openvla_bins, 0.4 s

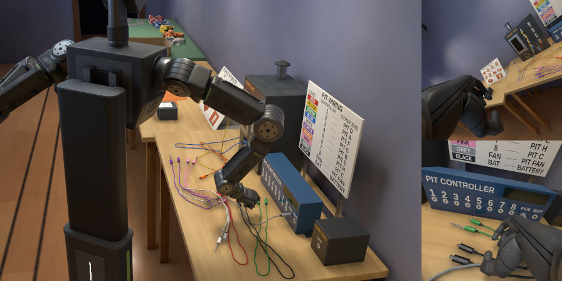R 140 239 1763, -3 57 82, 100 5 0, 13, tips 14 22 91, 14 58 91, 6 37 62, -9 34 56, -18 33 50. L -587 -191 1885, 19 77 61, -69 55 -47, 13, tips 14 -21 90, 14 -57 92, 5 -36 62, -8 -34 55, -18 -33 50. Base. Camera 994, 5 -91 -42

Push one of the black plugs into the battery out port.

128 128 128 128 128 128 42 128 128 128 128 128 128 128 128 128 128 128 128 128 128 128 128 128 128 128 128 128 40 128 128 128 128 128 128 128 128 128 128 128 128 128 128 128 128 128 128
